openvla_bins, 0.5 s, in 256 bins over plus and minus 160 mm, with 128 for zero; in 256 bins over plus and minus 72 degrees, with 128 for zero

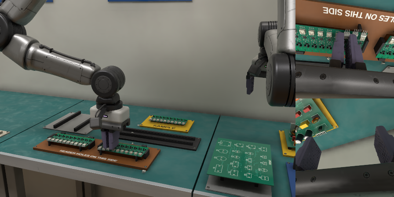R 364 -22 899, 7 92 38, -83 -16 53, 94. L -101 121 818, 0 96 28, -92 -11 37, 7. Base. Camera 1186, 0 -96 -28

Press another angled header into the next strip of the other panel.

128 128 128 128 128 128 255 129 127 128 128 128 128 34 128 128 128
